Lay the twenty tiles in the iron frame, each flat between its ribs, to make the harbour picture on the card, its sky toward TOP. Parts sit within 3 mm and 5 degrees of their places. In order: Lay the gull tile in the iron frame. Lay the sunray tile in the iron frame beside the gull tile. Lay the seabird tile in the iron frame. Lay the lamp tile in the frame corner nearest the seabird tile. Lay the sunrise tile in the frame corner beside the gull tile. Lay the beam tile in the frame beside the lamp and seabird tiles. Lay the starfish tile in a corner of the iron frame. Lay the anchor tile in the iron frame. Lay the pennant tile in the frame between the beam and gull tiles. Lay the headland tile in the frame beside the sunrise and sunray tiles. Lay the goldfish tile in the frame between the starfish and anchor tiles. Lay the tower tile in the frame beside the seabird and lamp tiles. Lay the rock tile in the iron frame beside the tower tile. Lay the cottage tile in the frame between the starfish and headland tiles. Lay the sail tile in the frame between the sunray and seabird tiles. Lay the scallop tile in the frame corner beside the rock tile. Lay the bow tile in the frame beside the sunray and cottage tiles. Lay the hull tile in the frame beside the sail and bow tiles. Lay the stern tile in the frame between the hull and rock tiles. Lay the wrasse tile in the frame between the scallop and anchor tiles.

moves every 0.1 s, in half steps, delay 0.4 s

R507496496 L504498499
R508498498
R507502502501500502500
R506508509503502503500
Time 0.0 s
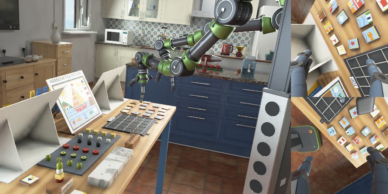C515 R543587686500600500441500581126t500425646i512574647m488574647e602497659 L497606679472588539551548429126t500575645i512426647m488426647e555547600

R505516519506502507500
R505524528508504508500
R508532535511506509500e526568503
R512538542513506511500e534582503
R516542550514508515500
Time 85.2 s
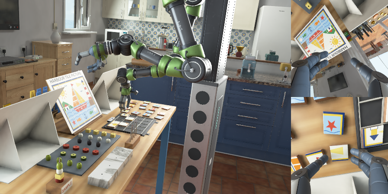C515 R482636689500600499461499408054t500464645i512534646m488535647e552548650 L432553577434566536428458445054t500536645i512465647m488466646e555538524

hold
Rt500504500i500496500m500496500
Ri500495500m500495500
Rt500505500
Rt500505500i500496500m500496500
Rt500503500i500498500
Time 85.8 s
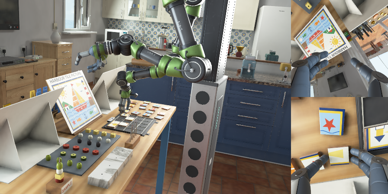C515 R481640689500600499461499408054t500464645i512534646m488535647e550548651 L432553577434566536428458445054t500536645i512465647m488466646e555538524

Rt500504499i500497499m500497499
Rt500505499i500496499m500497499
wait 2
R501484499
R501466499
R499448487501500501500
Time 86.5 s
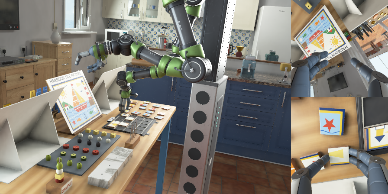C515 R481640689500600499461499408045t500468645i512530646m488530646e550548651 L432553577434566536428458445054t500536645i512465647m488466646e555538524

R498442464504498499500
R494446420509494498500
R489458379514490495500
R487482349516488494500
R487504343517488493500
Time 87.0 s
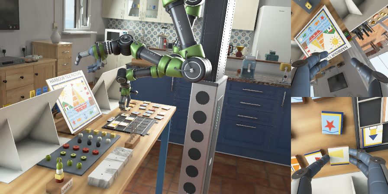C515 R481634688500600500461500408045t500468645i512530646m488530646e552548650 L432553578434566536428458445054t500536645i512465647m488466646e555538524

R490524370513490494500
R493532410509492495500
R497526452
hold
R500504494
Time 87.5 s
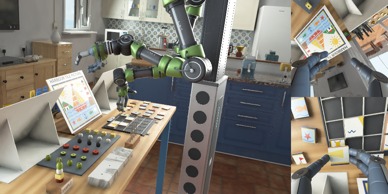C515 R479629661503599511468512406045t500468645i512530646m488530646e554549645 L432553577434566536428458445054t500536645i512465647m488466646e555538524

hold
hold
hold
R500510500499500499500
R500520500496500496500
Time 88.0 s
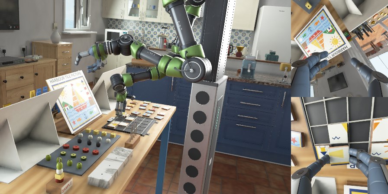C515 R478633653505599514470515406045t500468645i512530646m488530646e549548643 L432553577434566536428458445054t500536645i512465647m488466646e555538524

R500524500
R501520499t500503500i500497500m500498500
R500512500t500501500i500499500m500499500
Rt500499500i500501500m500501500
Rt500498500i500502500m500502500
Rt500497500i500503500m500503500
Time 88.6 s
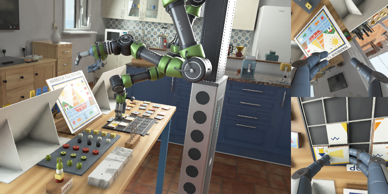C515 R478636652507599512471514405045t500468645i512530646m488530646e546547642 L432553577434566536428458445054t500536645i512465647m488466646e555538524

Rm500503500
hold
Ri500502500
Rm500502500
hold
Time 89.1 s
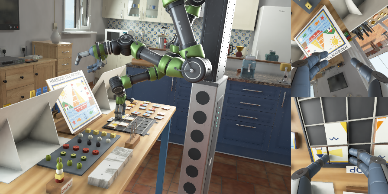C515 R478637652507599512471514405049t500466645i512532646m488532646e545547642 L432553577434566536428458445054t500536645i512465647m488466646e555538524

hold
R503482500
R504466502
R513452515499504501500
R528448534496508504500t500499500
R554460570493516507500i500501500
R577478602490524509500
R594502625487528509500
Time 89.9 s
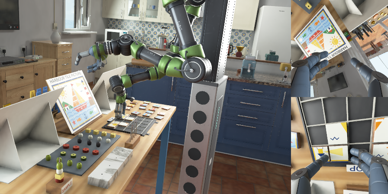C515 R478635652507599512471513405053t500465645i512534646m488535646e547547642 L432553577434566536428459445054t500536645i512465647m488466646e555538524

R596520626487530509500
R577534602491524508500
R554538570494518505500
R530530537
hold
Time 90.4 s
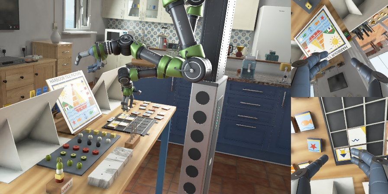C515 R489628668503600505459506409054t500464645i512535646m488535646e563549646 L432553577434566536428459445054t500536645i512465647m488466646e555538524

hold
hold
hold
R501514501
R501526501
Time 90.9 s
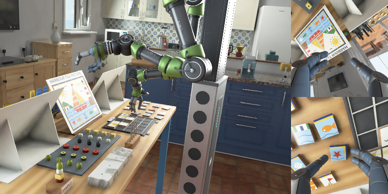C515 R500635683500600499448499415054t500464645i512535646m488535646e569549645 L432553577434566536428458445054t500536645i512465647m488466646e555538524

R501530501
R500526500
R500516500
hold
hold
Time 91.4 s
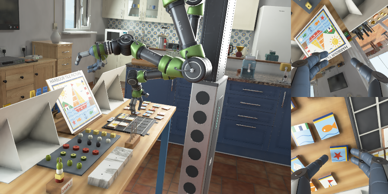C515 R500636683500600499448499415054t500464645i512535646m488535646e568549645 L433553577434566536428458445054t500536645i512465647m488466646e555538524

Rt500504500i500496500m500496500
Ri500495500
Rt500505500m500495500
Rt500504500i500495500m500496500
Rt500502500i500499500m500499500
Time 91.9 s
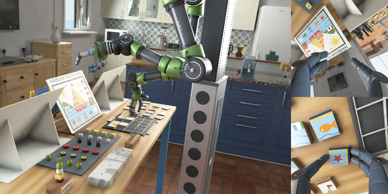C515 R500640683500600499448499415054t500464645i512535646m488535646e566549646 L432553577434566536428458445054t500536645i512465647m488466646e555538524

Rt500504500i500497500m500497500
hold
Rt500505500
Rt500505499i500497499
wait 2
R501488499
R503472497
R501456486i500496500m500496500
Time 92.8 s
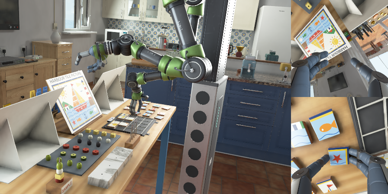C515 R500640683500600500448500415045t500468645i512530646m488530646e566549646 L433553577434566536428458445054t500536645i512465647m488466646e555538524

R502450466499496501500
R504452427499494501500
R507458390497490503500
R509468359496488501500
R510478342494486502500
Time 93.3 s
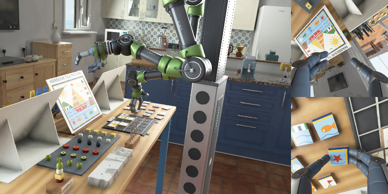C515 R500635682500600499448499415045t500468645i512530646m488530647e568549645 L432553577434566536428458445054t500536645i512465647m488466646e555538524

R510488333493484501500
R512496329493484501500
R511502328491484502500
R511508328491484502500
R510514333491484502500
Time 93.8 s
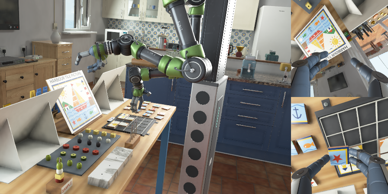C515 R501628656498600498455497411045t500468645i512530647m488530647e577549646 L433553577434566536428458445054t500536645i512465647m488466646e555538524

R508520343491486502500
R509524374493488501500
R506526410
R503520449
R501510477
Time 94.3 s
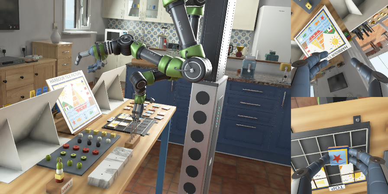C515 R503629620497600494466493406045t500468645i512530647m488530647e572549649 L432553577434566536428458445054t500536645i512465647m488466646e555538524

hold
hold
hold
hold
R500512500497498503500
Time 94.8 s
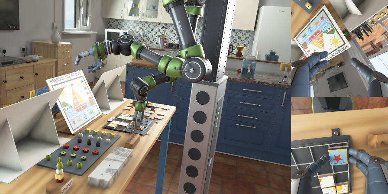C515 R504633604497600492470491405045t500468645i512530647m488530647e564549644 L432553577434566536428459445054t500536645i512465647m488466646e555538524

R500524500496498504500
R501528501
R501524501500500503500t500503500i500497500m500497499
Rt500501500i500499500m500499500
Rt500499500i500501500m500501500
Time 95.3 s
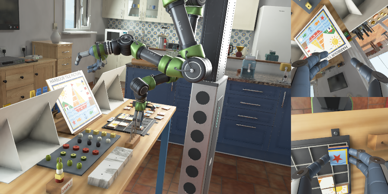C515 R504634604496599490471490405045t500468645i512530647m488530647e564549644 L432553577434566536428458445054t500536645i512465647m488466646e555538524

Rt500498500i500502500m500502500
Rt500496500i500504500m500504500
hold
Rt500496500
hold
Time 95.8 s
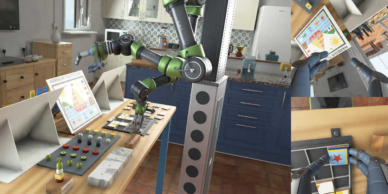C515 R504638604495599490471489405046t500468645i512531647m488531647e564549644 L433553577434566536428458445054t500536645i512465647m488466646e555538524

Rt500497500
Rt500497500
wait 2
R503486500t500498501
R503472503
R508460512499500501500t500501501i500501500m500502500
R515458526499502501500t500502500m500501500
R532462557499504501500
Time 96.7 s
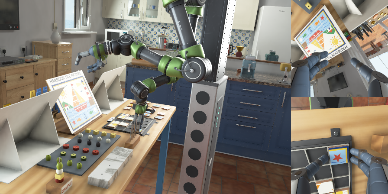C515 R504638604495599490471489405053t500464645i512534647m488534647e564549644 L432553577434566536428458445054t500536645i512465647m488466646e555538524

R546468588500508500500
R561480614503512497500
R570488630506516495500
R575496639510518494500
R575502642510518494500
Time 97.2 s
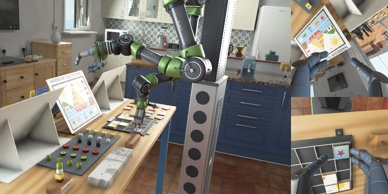C515 R506631609494599489470488405054t500464645i512535647m488535647e569549649 L432553577434566536428459445054t500536645i512465647m488466646e555538524

R575508642509518495500
R575514642509516495500
R575520636507516496500
R569524626507514496500
R555528598509512498500
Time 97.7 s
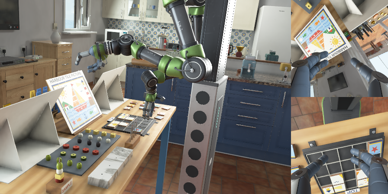C515 R520628636497600493459492409054t500464645i512535647m488535647e590546656 L433553577434566536428458445054t500536645i512465647m488466646e555538524

R538528570
R519520539504504499500
R509512519
hold
hold
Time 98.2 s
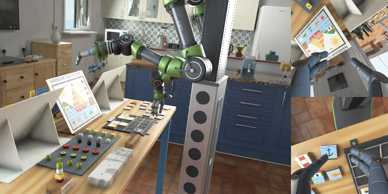C515 R535632664499600497449497414054t500464645i512535647m488535647e604541641 L433552577434566536428458445054t500536645i512465647m488466646e555538524

hold
hold
R499512501
R499526501
R499532501
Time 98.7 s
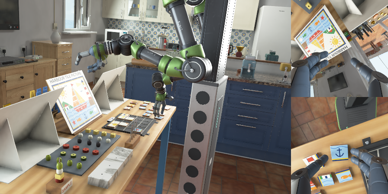C515 R538635669500600499448499415054t500464645i512535647m488535647e604541637 L433553577434566536428458445054t500536645i512465647m488466646e555538524

R499526501501500501500
R500516500
hold
hold
Rt500504500i500496500m500495500
Rt500505500i500495500
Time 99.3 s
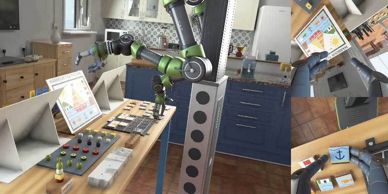C515 R537639669500600499448499415054t500464645i512535647m488535647e602542637 L433553577434566536428458445054t500536645i512465647m488466646e555538524

hold
Rt500501500i500499500m500499500
Rt500504499i500496499m500496499
Rt500505499m500495499
hold
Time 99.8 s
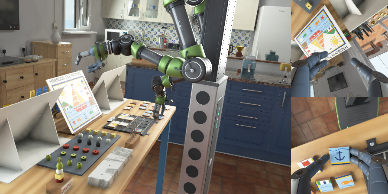C515 R537640669499600500448499415050t500466645i512533647m488533647e602542637 L433553577434566536428458445054t500536645i512465647m488466646e555538524

hold
R500488500
R499472499500502500500
R496458493500512500500
R492452485500528500500
R483456475500554500500
R474462462499580501500
R468470451496598511500
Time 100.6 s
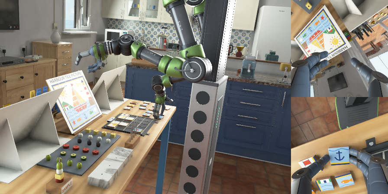C515 R537639669499600500448499415045t500469645i512531646m488530646e602542637 L433553577434566536428458445054t500536645i512465647m488466646e555538524

R467478444494606524500
R468486443493612528500
R471490443490614525500
R469494447486618518500
R468496448485618508500
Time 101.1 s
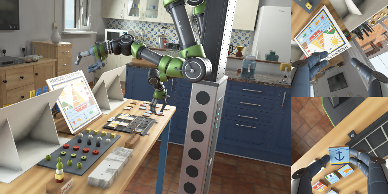C515 R534630663496600500417497444045t500469645i512531646m488530646e600543640 L433553577434566536428458445054t500536645i512465647m488466646e555538524

R465498448482618495500
R462500445481616485500
R461504444480616478500
R460506442482616476500
R461510441485616484500
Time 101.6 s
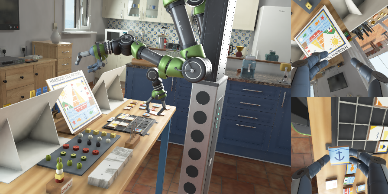C515 R526627652482598505405481525045t500469645i512531646m488530646e600543640 L433552577434566536428458445054t500536645i512465647m488466646e555538524

R463512440492616491500
R465514443496612498500
R471516449499604501500
R478520460497582503500
R485520474497558503500
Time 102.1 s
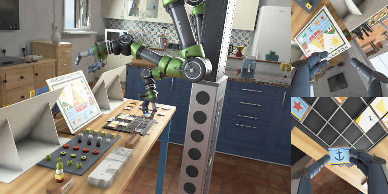C515 R519628641497600503449496586045t500469645i512531646m488530646e592545642 L432553577434566536428458445054t500536645i512465647m488466646e555538524

R490516485497532503500
R495508494500516503500
hold
hold
hold
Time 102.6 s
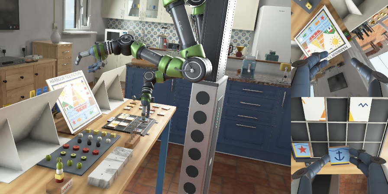C515 R512632630501600501523499597045t500469645i512531646m488530646e596545645 L433553577434566536428458445054t500536645i512465647m488466646e555538524

R501514499
R501526499500498497500
R501532499
R499528499t500503500m500498500
R500518500t500501500i500499500m500499500
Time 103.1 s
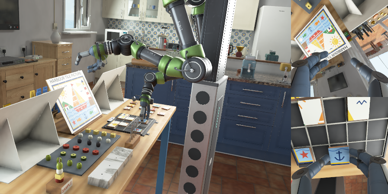C515 R512633629500600501530499595045t500469645i512531646m488530646e596544646 L433553577434566536428458445054t500536645i512465647m488466646e555538524

R500508500t500499500i500501500m500501500
Rt500497500i500502500m500502500
Rt500496500i500503500m500503500
Ri500503500
Ri500502500
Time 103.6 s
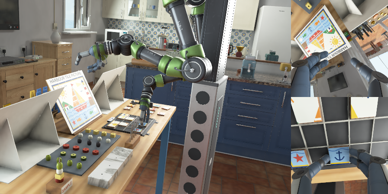C515 R512639629502600501529499596045t500469645i512531646m488531647e593545646 L432553577434566536428458445054t500536645i512465647m488466646e555538524

hold
Rt500498500
hold
Rt500497500
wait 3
R500486500t500499501
R500472503500502500500
R496460511500508500500t500501500m500501500
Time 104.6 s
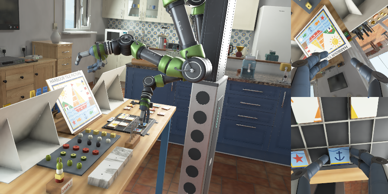C515 R512639629502600501529499596053t500464645i512534646m488534647e593545646 L433553577434566536428458445054t500536645i512465647m488466646e555538524

R491458526500516500500t500501500
R482462556500530500500
R471468585501546501500
R462478614501564501500i500501500
R455484633503574500500
R450492646503582500500
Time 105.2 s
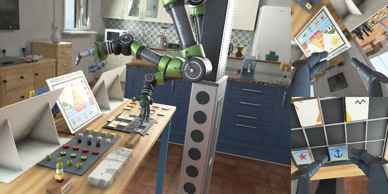C515 R511633631502600501533499594054t500464645i512534646m488534647e596545645 L433553577434566536428458445054t500536645i512465647m488466646e555538524

R450498651503584500500
R448502653501586501500
R449506654503586500500
R449510654503584500500
R450514651503582500500
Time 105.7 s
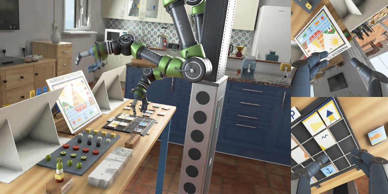C515 R503628654502600500571499570054t500464645i512535646m488534647e590546636 L433553577434566536428458445054t500536645i512465647m488466646e555538524

R453518637503576500500
R457520621503568500500
R468522590503552500500
R478522562503536500500
R489516533
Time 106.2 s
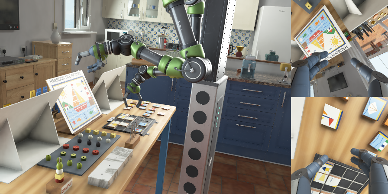C515 R492630687501600499599499515054t500464645i512535646m488534647e574549639 L433553577434566536428458445054t500536645i512465647m488466646e555538524

R496506514503508500500
hold
hold
hold
R501514499501500501500
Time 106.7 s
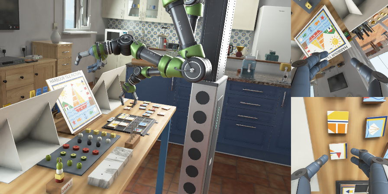C515 R485635706501600499598498479054t500464645i512535646m488534647e563549648 L432553578434566536428458445054t500536645i512465647m488466646e555538524

R501526499
R501530499
R500526500
R500516500
hold
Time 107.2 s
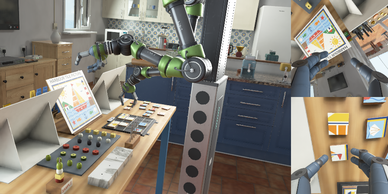C515 R485635706501600500597499478054t500464645i512535646m488534647e563549649 L432553577434566536428458445054t500536645i512465647m488466646e555538524

hold
Rt500504500i500496500m500496500
Rt500505500i500495500m500495500
hold
Rt500504500i500496500m500495500
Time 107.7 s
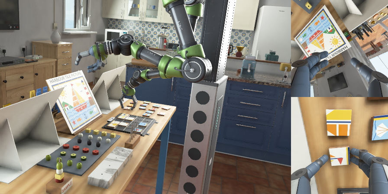C515 R485640706501600500597499478054t500464645i512535646m488535647e561549650 L432553577434566536428458445054t500536645i512465647m488466646e555537524

Rm500497500
Rt500504499
Rt500505499i500497499m500497499
hold
hold
R503486497
